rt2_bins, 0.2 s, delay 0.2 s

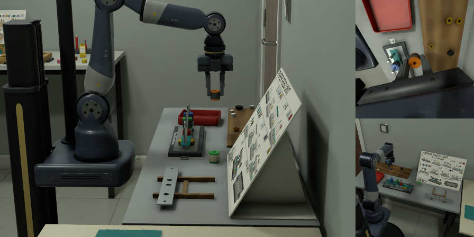R 458 6 139, 1 0 -100, 100 7 1, 31. Base. Camera 464 -1880 570, -7 96 -27, 100 6 -2

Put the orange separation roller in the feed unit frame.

0 108 97 128 128 128 124 254 128 128 128
